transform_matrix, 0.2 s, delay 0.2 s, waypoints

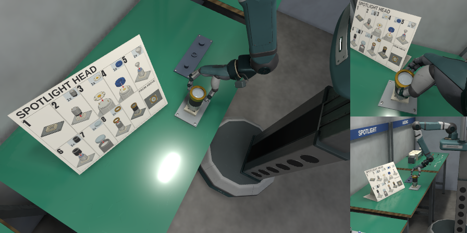R 390 144 131, 12 46 -88, 97 -24 0, 53, tips 14 11 124, 24 80 126, 6 79 125. Camera 345 534 757, 11 -39 -92, -89 -45 8
matrix: 0.210 0.970 0.119 0.390 0.854 -0.242 0.460 0.144 0.476 0.005 -0.880 0.131; gripper: 0.053; thumb: 0.014 0.011 0.124; index: 0.024 0.080 0.126; middle: 0.006 0.079 0.125

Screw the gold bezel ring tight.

matrix: 0.302 0.914 0.271 0.389 0.679 -0.406 0.612 0.142 0.669 -0.001 -0.743 0.130; gripper: 0.039; thumb: 0.017 0.022 0.123; index: 0.023 0.075 0.125; middle: 0.006 0.075 0.124
